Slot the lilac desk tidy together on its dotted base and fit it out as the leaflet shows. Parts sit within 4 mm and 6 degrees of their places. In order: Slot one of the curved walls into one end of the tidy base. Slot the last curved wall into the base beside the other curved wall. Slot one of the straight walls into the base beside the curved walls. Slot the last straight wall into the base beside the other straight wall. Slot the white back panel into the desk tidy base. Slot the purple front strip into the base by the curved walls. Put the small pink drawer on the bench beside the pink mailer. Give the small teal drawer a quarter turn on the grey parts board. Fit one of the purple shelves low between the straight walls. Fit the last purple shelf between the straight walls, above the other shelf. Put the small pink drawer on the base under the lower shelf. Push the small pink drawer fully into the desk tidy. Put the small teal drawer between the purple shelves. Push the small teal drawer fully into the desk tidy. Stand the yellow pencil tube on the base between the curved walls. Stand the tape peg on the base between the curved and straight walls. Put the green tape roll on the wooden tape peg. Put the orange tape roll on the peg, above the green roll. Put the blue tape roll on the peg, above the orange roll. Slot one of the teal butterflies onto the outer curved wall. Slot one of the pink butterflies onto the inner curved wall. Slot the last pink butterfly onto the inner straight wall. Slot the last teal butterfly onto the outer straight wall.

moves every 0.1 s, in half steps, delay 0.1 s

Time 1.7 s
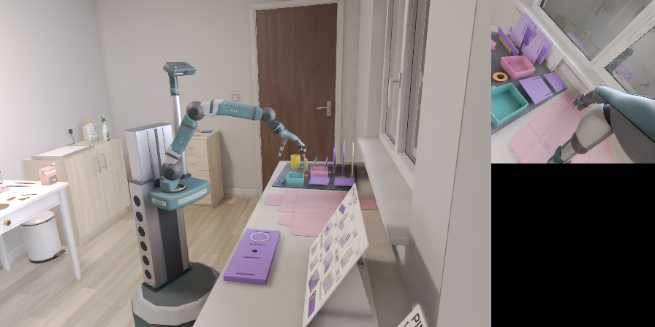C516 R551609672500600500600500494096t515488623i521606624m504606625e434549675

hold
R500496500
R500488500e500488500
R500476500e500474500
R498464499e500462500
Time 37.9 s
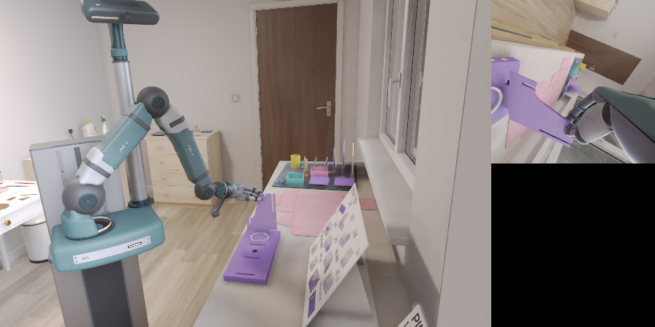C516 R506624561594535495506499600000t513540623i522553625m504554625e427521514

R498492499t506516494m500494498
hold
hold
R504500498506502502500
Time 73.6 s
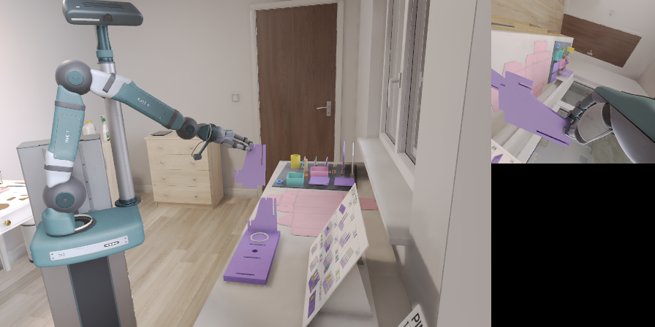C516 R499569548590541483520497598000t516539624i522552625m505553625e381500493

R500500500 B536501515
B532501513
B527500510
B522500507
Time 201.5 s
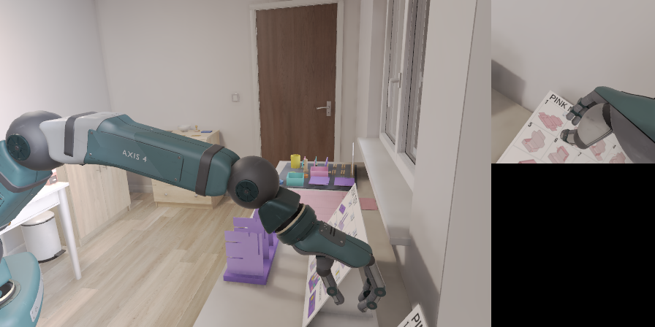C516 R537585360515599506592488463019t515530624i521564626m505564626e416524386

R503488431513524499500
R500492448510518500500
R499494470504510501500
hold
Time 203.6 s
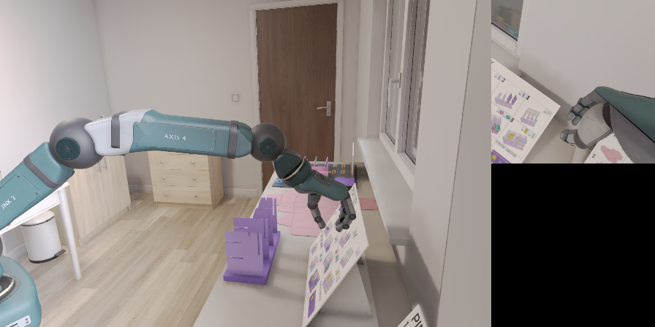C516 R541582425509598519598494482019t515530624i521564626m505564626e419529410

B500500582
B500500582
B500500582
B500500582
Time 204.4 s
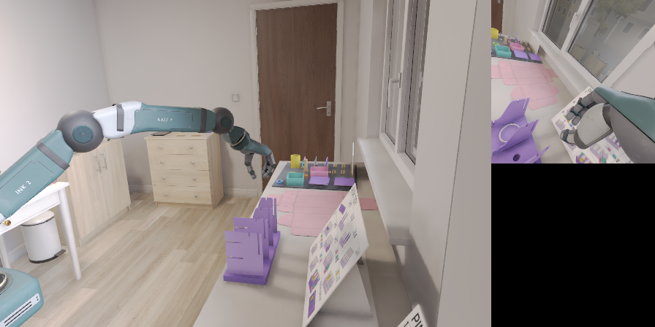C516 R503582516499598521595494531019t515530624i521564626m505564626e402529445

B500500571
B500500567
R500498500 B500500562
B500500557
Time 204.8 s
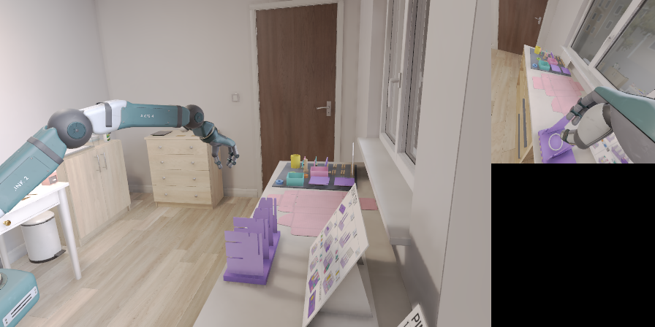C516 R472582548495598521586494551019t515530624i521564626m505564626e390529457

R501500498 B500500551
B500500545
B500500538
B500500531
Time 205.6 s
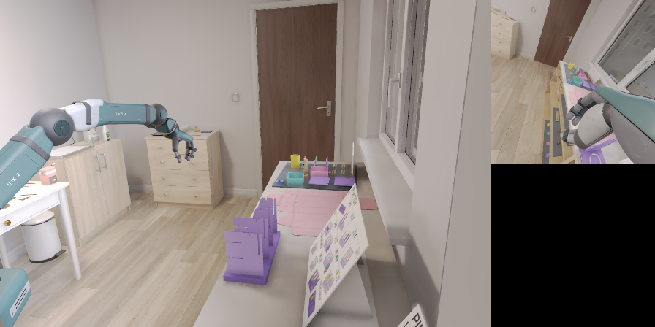C516 R433582574490598519571494570019t515530624i521564626m505564626e374529466

R500500500 B505500498
B512500495
B518500492
B524500489
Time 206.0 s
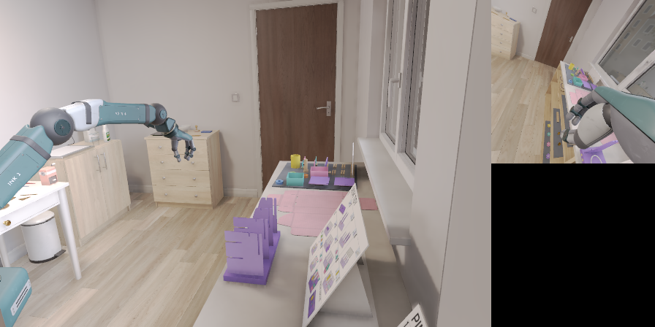C516 R433582576490598519571494570019t515530624i521564626m505564626e374529468

B529500487
B535500485
B540499482
B545499480
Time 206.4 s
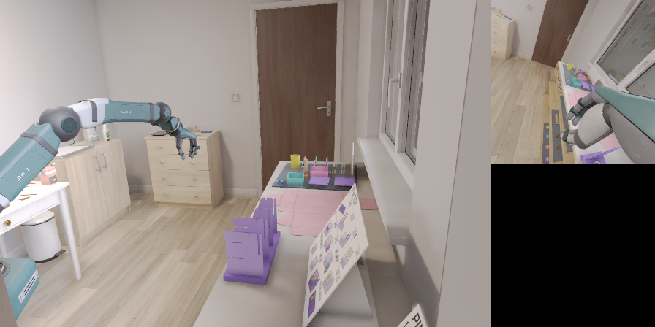C516 R436582585491598519574494567019t515530624i521564626m505564626e373529479

B550499480
R500500500 B554499479
B558499476
R503502500 B561499475
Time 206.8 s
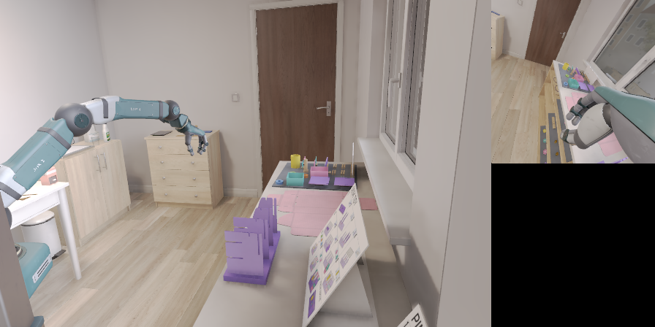C516 R443582599492598520578494562019t515530624i521564626m505564626e374529498

B564498473
B568498472
B570498473
B571498472
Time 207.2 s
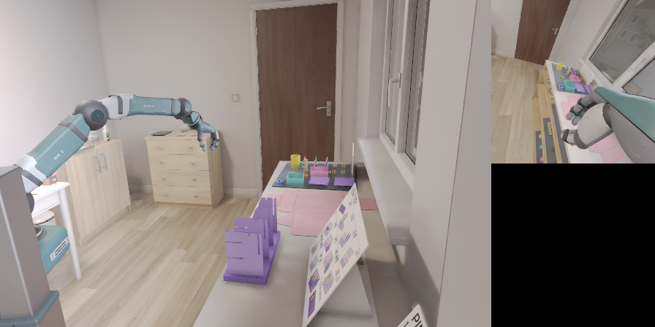C516 R454582617494598520583494556019t515530624i521564626m505564626e376529523

B572498470
B573498470
B573498471
B572498471
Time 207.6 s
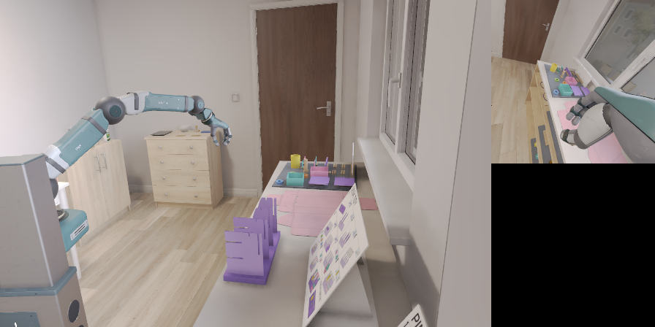C516 R465582635495598521587494549019t515530624i521564626m505564626e381529550

B572498471
B570498471
B567498473
B565498474
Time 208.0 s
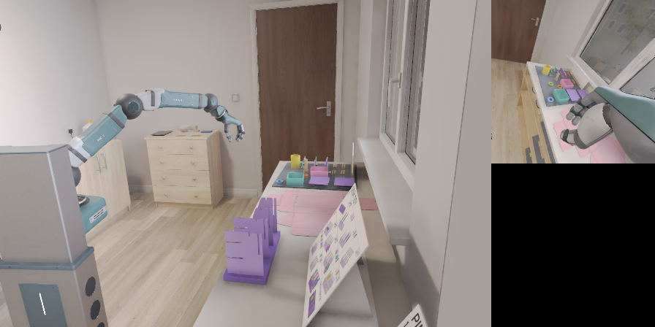C516 R482582657498598521592494540019t515530624i521564626m505564626e388529577

B563498475
B559498477
B555499479
B551499480
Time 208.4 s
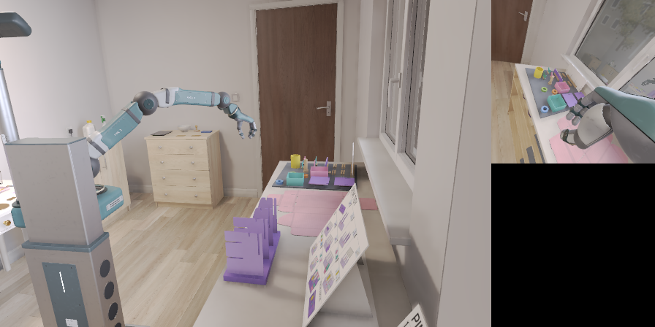C516 R497582672499598521594494532019t515530624i521564626m505564626e397529600

R500498500 B546499480
B541499483
R498498499 B537499486
B531499488
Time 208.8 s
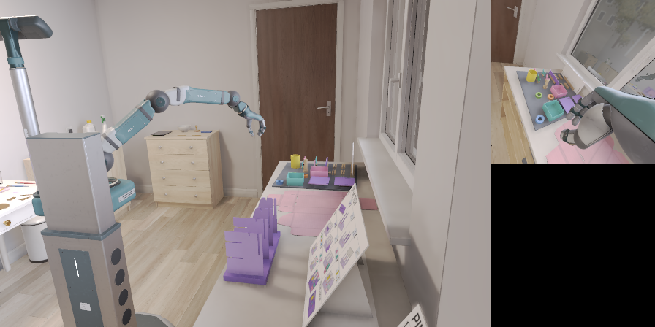C516 R508582682500598521596494527019t515530624i521564626m505564626e404529617

B525499491
B519500493
B513500495
B507500496
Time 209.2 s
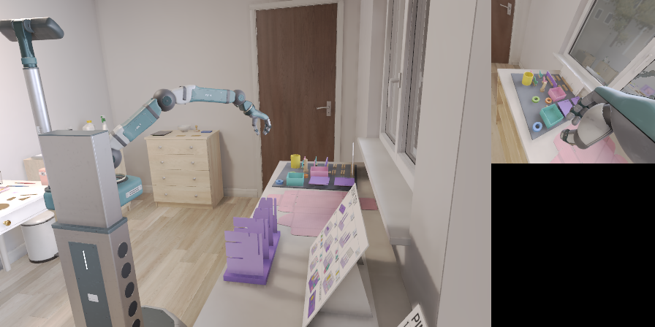C516 R514582688501598521597494524019t515530624i521564626m505564626e409529626

B504500497
B505500496
B510500494
B517499492
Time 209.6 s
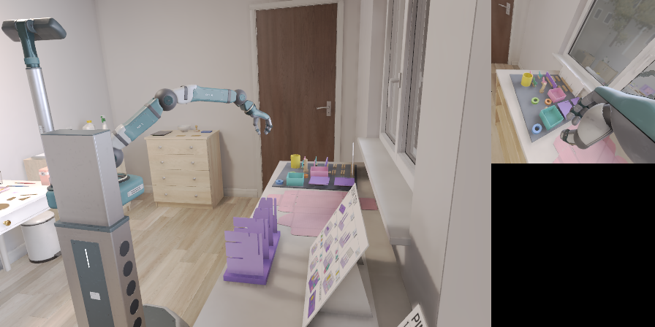C516 R516582690501598521597494523019t515530624i521564626m505564626e410529628

B523499491
B529499491
B535499489
B540499487
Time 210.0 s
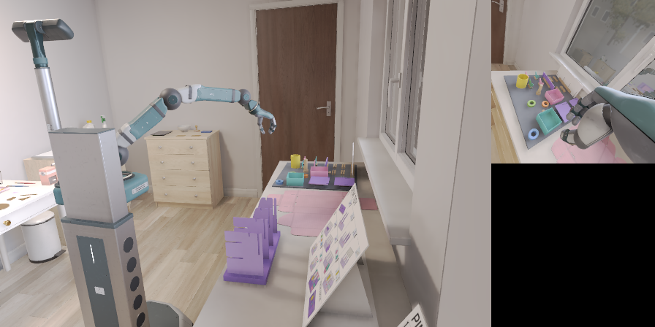C516 R522582693502598521598494520019t515530624i521564626m505564626e414529635

B545499484
B550499481
B553499479
B557499478
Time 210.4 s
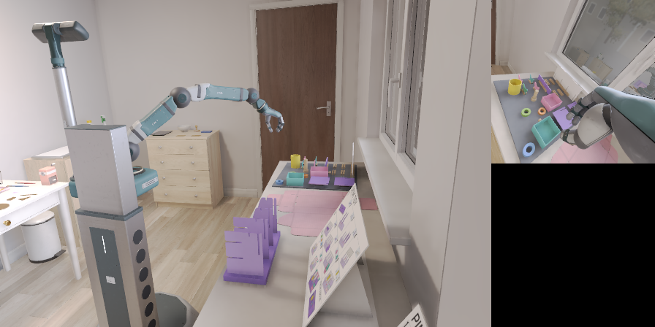C516 R534582702503598521599494514019t515530624i521564626m505564626e423529650

R501500498 B562499476
B565498474
R502502501 B567498472
B569498473
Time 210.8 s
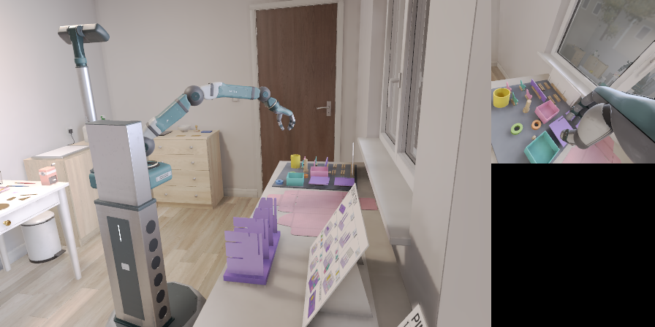C516 R551582713505598521600494507019t515530624i521564626m505564626e436529669

B571498473
B572498472
B573498471
B573498471
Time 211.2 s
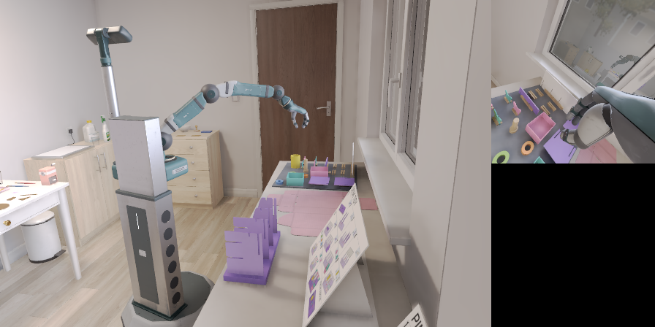C516 R569582723506598520600494499019t515530624i521564626m505564626e454529690

B572498471
B571498472
B570498472
B568498473
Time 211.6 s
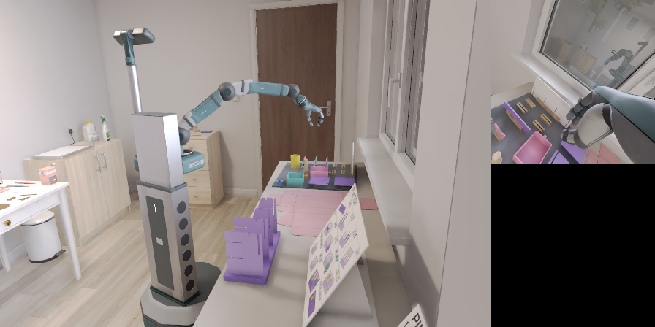C516 R595582733508598519599494489019t515530624i521564626m505564626e474529710

B565498475
B562499476
B559499477
B555499478
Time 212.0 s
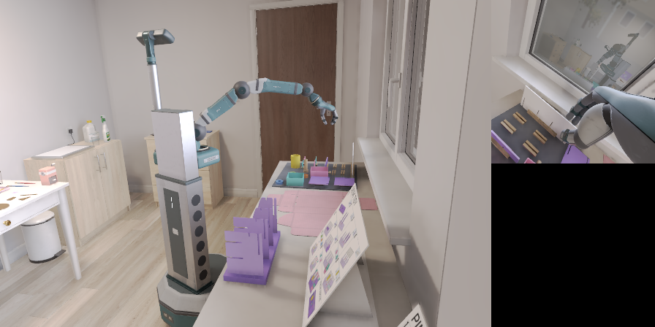C516 R616582739510598519598494481019t515530624i521564626m505564626e493529727

B552499479
B547499481
R499500502 B542499483
B536499486
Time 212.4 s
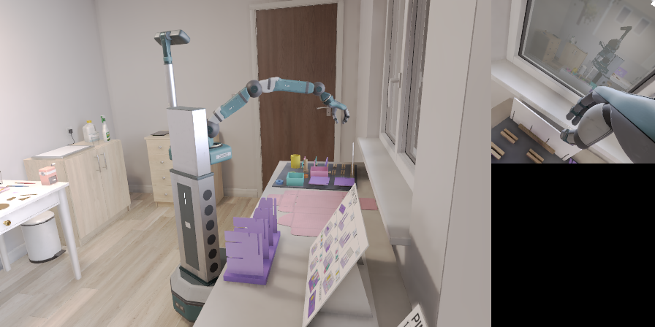C516 R633582743511598518597494475019t515530624i521564626m505564626e510529739

R498498499 B531500489
B525500492
B519500492
B513500494
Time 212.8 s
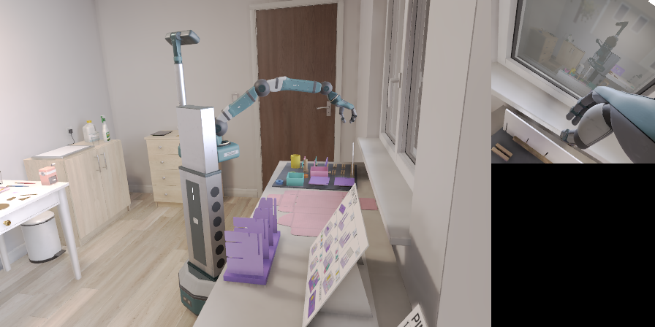C516 R643582746512598518596494471019t515530624i521564626m505564626e520529746

B507500496
hold
hold
R504524501 B500500500
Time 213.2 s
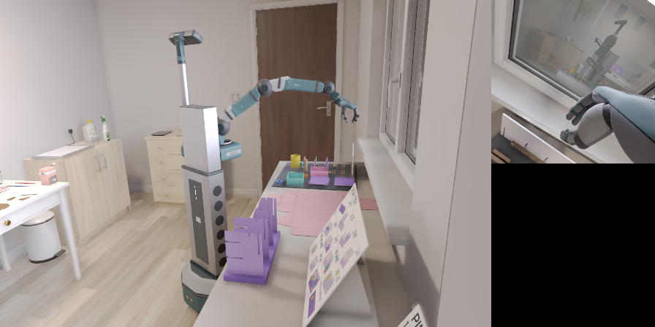C516 R646582746512598517595494470019t515530624i521564626m505564626e523529747

R510554503
R517580504
R519594504
R519600504
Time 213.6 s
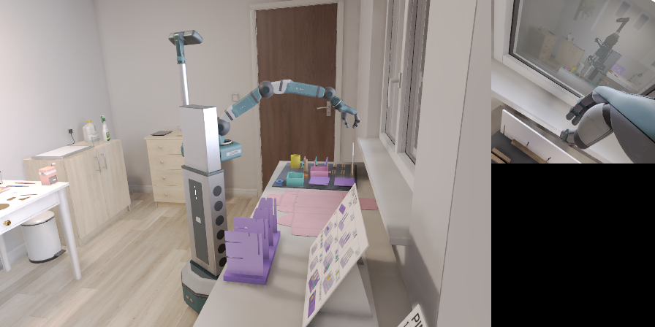C516 R648592747512598518595494470019t515530624i521564626m505564626e526533748

R519598504
R515580503500500497500
R510560503
R506530502
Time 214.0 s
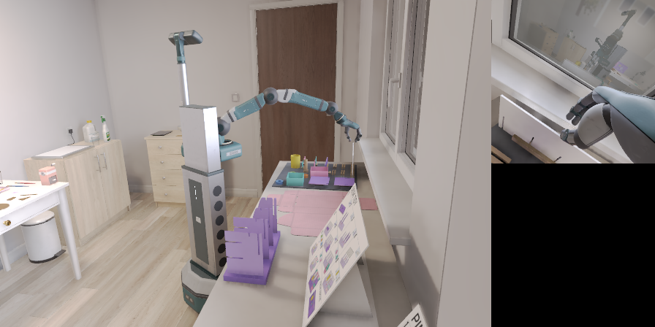C516 R652611748512598518595494471019t515530624i521564626m505564626e532542748

R503510500500500500500
hold
hold
hold
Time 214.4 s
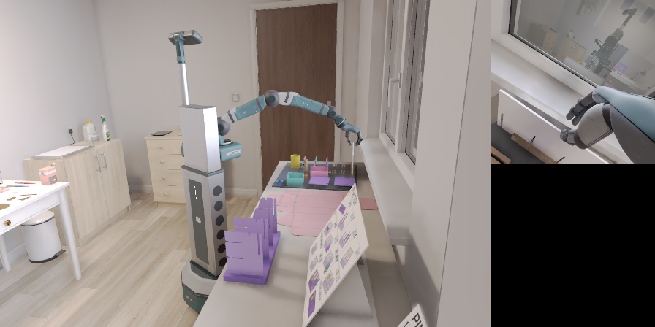C516 R653617748512598518595493471019t515530624i521564626m505564626e533545747

hold
R500522500
R500544500
R500554500
R499548502
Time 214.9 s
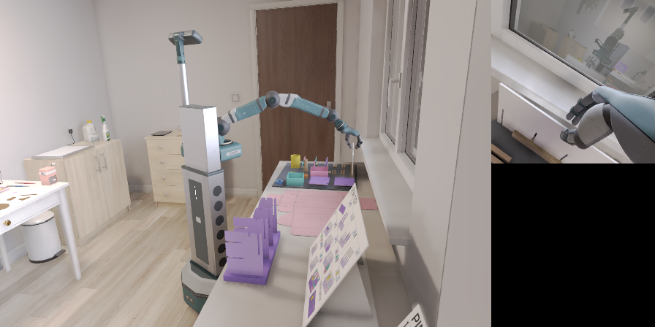C516 R653623748512598518595494471019t515530624i521564626m505564626e534547747

R499526502
R500508500
hold
Rt500505500i500494500m500494500
hold
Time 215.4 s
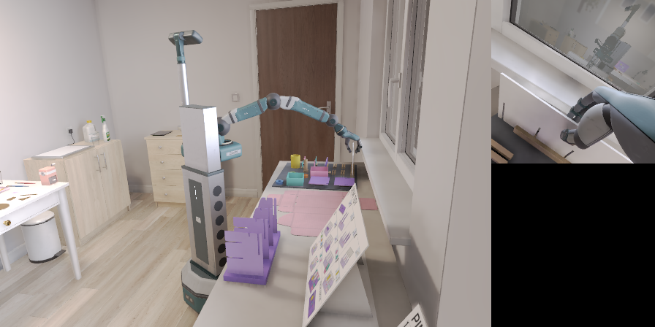C516 R653628748512598518595493471019t515530624i521564626m505564626e535550747

Rt500505500i500493499m500494499
Rt500504500i500493499m500494499
Rt500504500m500494500
Rt500504500i500496500
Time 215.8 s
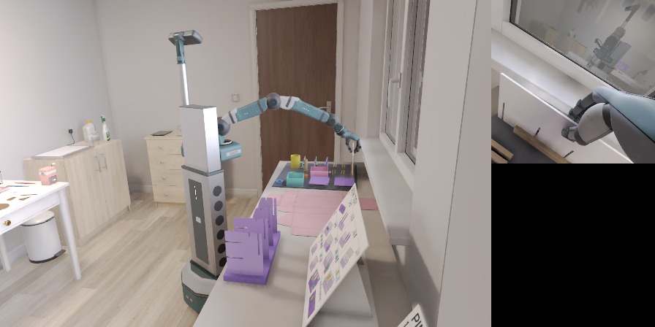C516 R653628748512598518595493471006t515535624i521556625m505556625e535549747

Ri500496500m500496500
Rt501506498i500497499m500499499
Rt502513495i499493496m500497497
Rt502519492i499490495m500495496
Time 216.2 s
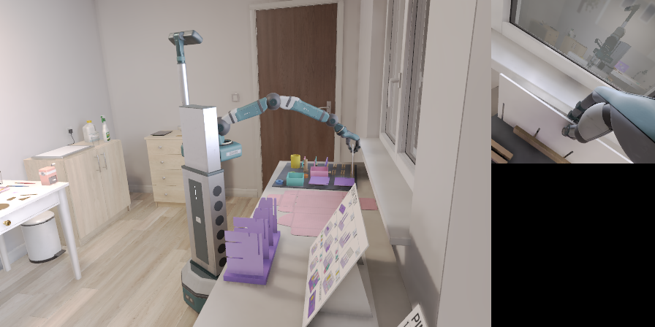C516 R653628748512598518595493471001t515537625i521553626m504553626e535549747

Rt502517493
Ri499489496
Rm500494497
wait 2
R500480500
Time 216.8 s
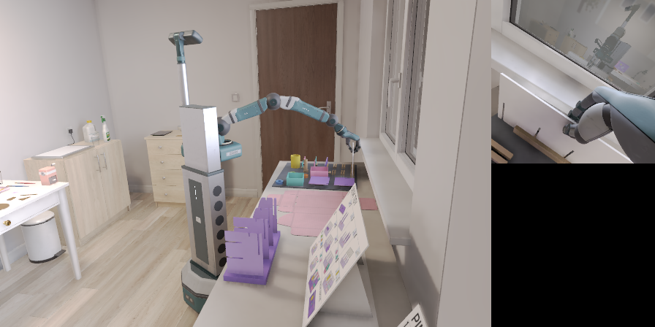C516 R653628748512598518595493471000t515539624i521553625m504553625e535549747

R500460500
R498452499
R498448499
R498432499
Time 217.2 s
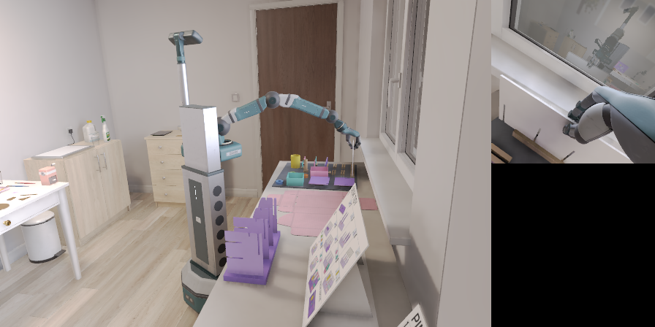C516 R653621748512598518595493471000t515539624i521552625m504553625e534546747

R496416499
R493404500
R492398497
R494398498
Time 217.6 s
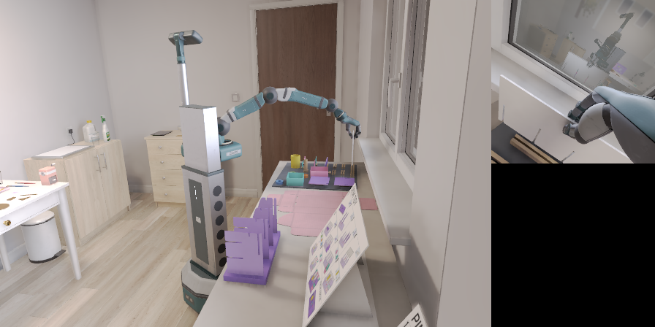C516 R652604747513598518595493471000t515539624i521552625m504553625e530540748

R494402498
R496418499
R496440499
R498468499
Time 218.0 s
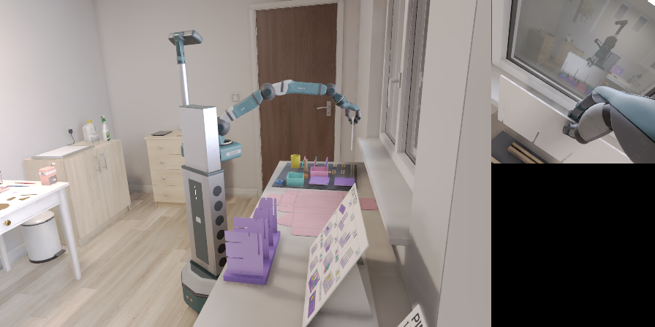C516 R651583747513598518595493471000t515539624i521553625m504553625e527535747

R500490500
hold
hold
Rt501516494i499488495m501494498
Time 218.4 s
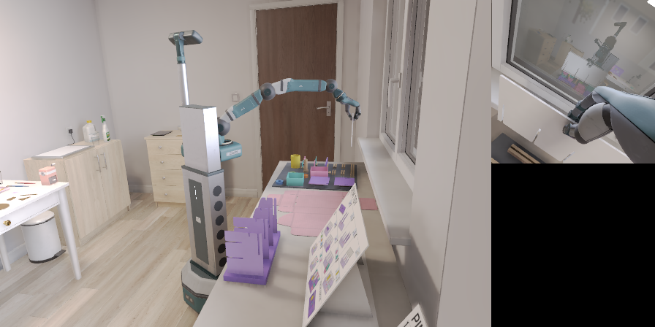C516 R651579747512598518595493471000t515539624i521553625m504553625e527535747

B496500503
B489500507
B481500512
B474500516
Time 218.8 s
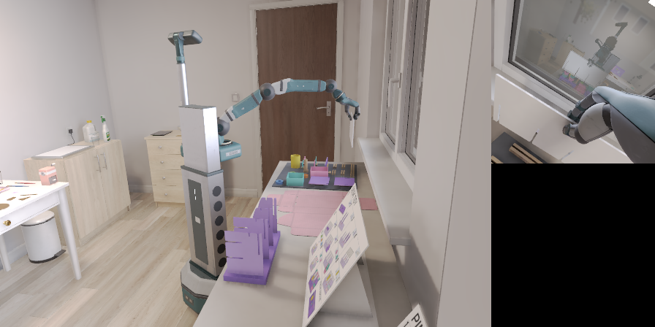C516 R649579748512598518596494472000t515539624i522552625m504553625e526535747

B467499521
R499498502 B459499526
B453499529
B447499533
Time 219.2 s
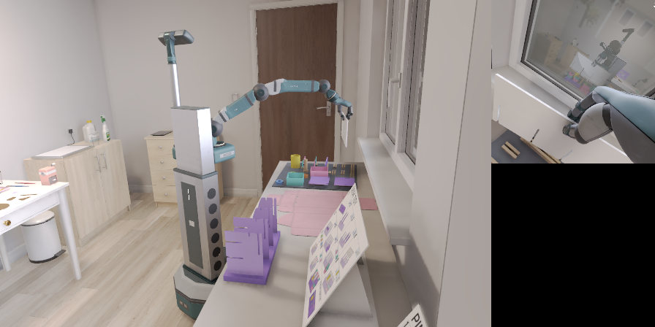C516 R638579751511598518597493478000t515539624i522552625m505553625e515535742

B443498537
B439498540
B435497541
R498500499 B432497543
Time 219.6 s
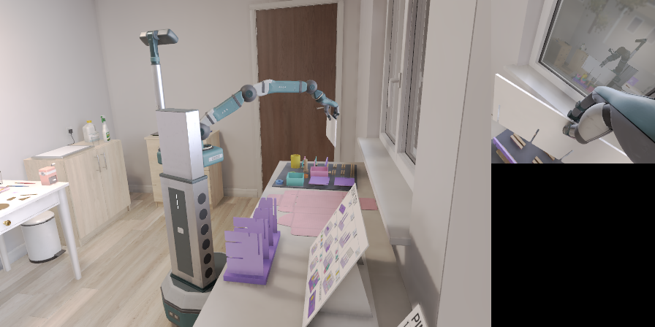C516 R618579755509598520599493489000t515539624i522552625m505553625e497535732

B431497543
B430497544
B429497545
B430497544
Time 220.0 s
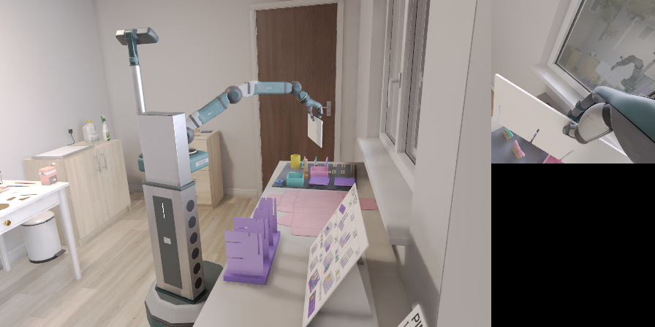C516 R594579756506598521600493502000t515539624i522552625m505553625e477535717

B433497542
B435497541
B438498538
B443498535
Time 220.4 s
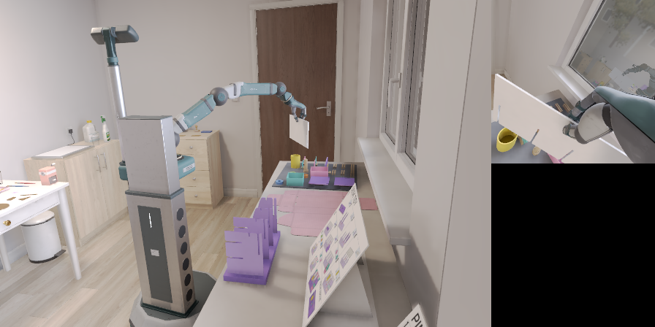C516 R570579754503598521599493516000t515539624i522552625m505553625e459535700

B448498534
B453498531
B459499525
R503500500 B466499520
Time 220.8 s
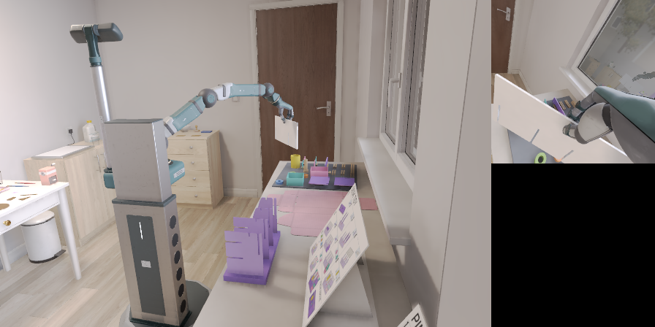C516 R551579750501598522596493526000t515539624i522552625m505553625e447535685

B473499517
R502500501 B481499512
B488499506
hold
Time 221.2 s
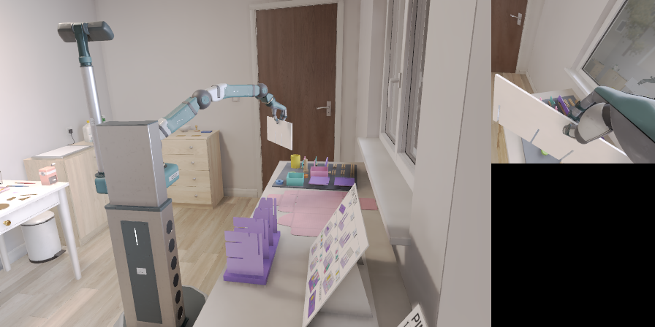C516 R542579747500598522595493531000t515539624i522552625m505553625e441535676

R500502500 B495500499
B489500496
B481500491
B473500484
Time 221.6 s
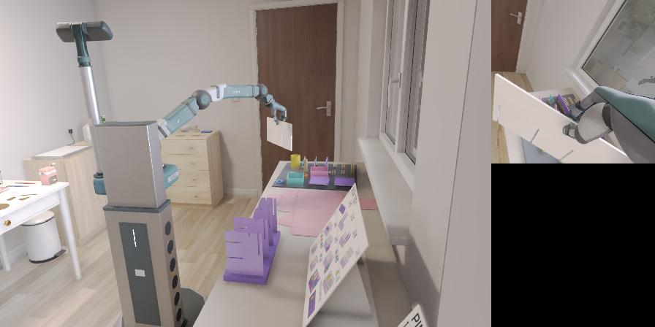C516 R542580743500598521595494531000t515539624i522552625m505553625e441535672

B466500478
R500498497 B459501474
R500498497 B452501470
R501498496 B447502468
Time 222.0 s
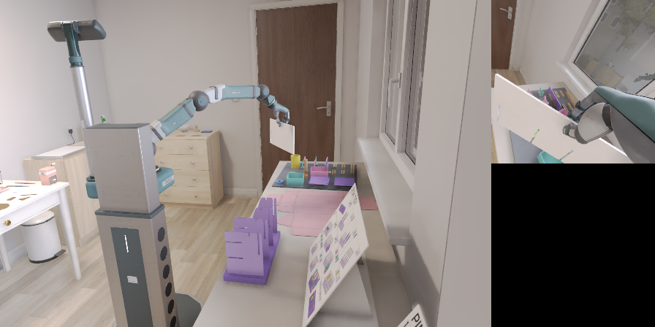C516 R545579720501598521596493526000t515539624i522552625m505553625e440535655

B442502465
B438502463
B435503462
B432503460
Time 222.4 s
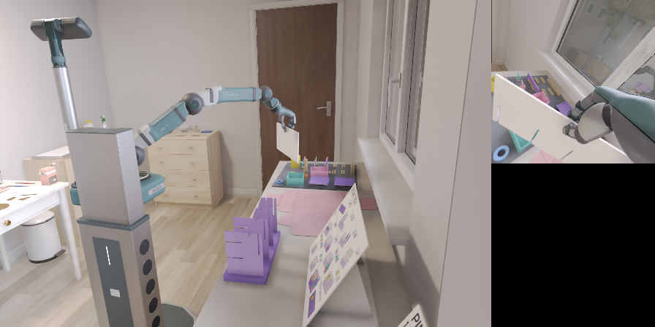C516 R548579679503598521598493516000t515539624i522552625m505553625e437535624

B430503462
Rt502516494m500493496 B430503461
R500498500501502498500 B429503461
R500498497 B431503463
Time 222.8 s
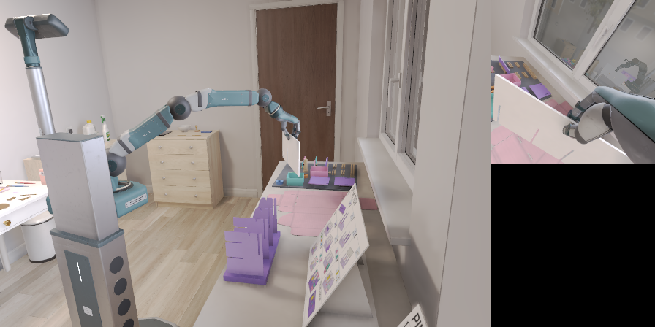C516 R546579628506598521600493504000t515539624i522552625m504553625e429535587

R499500502500500500500 B432503463
B435503465
B439502468
B443502470
